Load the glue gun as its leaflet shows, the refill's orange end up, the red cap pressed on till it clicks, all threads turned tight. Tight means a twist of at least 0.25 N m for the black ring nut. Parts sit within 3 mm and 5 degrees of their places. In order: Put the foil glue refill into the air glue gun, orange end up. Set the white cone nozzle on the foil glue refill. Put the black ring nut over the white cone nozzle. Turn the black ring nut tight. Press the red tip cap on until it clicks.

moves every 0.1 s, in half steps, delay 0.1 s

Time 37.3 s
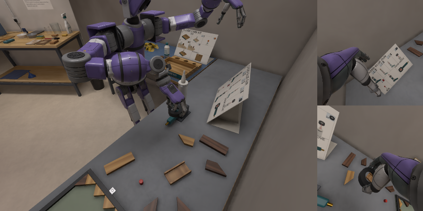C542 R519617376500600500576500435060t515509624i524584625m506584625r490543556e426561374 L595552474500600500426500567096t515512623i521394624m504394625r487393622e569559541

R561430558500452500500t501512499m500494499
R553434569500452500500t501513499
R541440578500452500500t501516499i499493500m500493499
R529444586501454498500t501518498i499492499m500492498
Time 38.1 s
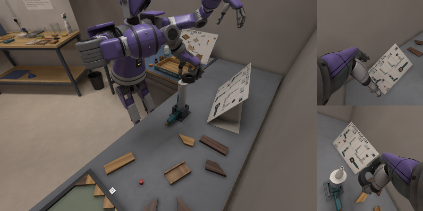C542 R535592409500600499600500500060t515509624i524584625m506584625r490543556e442550377 L595552474500600500426500567096t515512623i521394624m504394625r487393622e570559540

R490474595502456501500t500515499
R489484572502466501500t501514499
R490494545502480501500t501516499
R494498522502490501500
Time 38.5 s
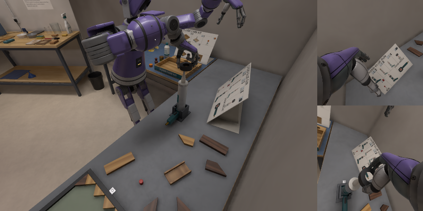C542 R534587427500600499596500528060t515509624i524584626m506584625r490543556e448548379 L595552474500600500426500567096t515512623i521394624m504394625r487393622e570559540

hold
hold
R498514499501500498500
R498530499
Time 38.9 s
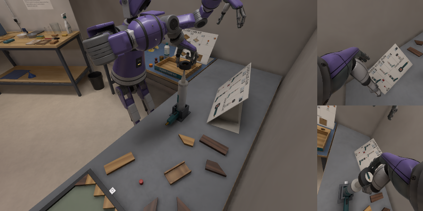C542 R533587428500600500595500530060t515509624i524584626m506584625r490543556e449548379 L595552474500600500426500567096t515512623i521394624m504394625r487393622e570559540

R498552499t501517499i499492500m500492499
R500568500e499526495
R500576500
R500570500t501519498i499491499m500491499
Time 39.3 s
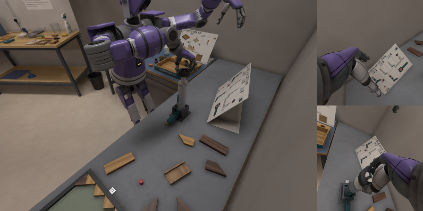C542 R533599428500600500595500531060t515509625i523584626m506585625r490543556e448552378 L595552474500600500426500567096t515512623i521394624m504394625r487393622e570559541

R500562500t501520498i499490499m500490499
R500544500m500490498
R500530500
R500522500500508500500t501518498i499491499m500491498
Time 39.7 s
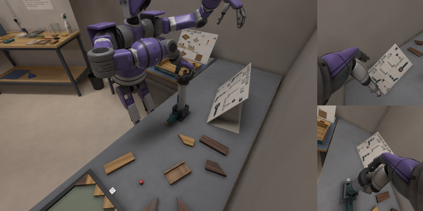C542 R533611428500600500595500531060t515509625i523584625m506584625r490543556e449559377 L595552474500600500426500567096t515512623i521394624m504394625r487393622e570559541

R500512500500540500500t501517499i499492500m500492499e511522501
R500504500500576500500t501516499e528520507
R500504500500596500500
R500504500500606500500t502517498i499491499
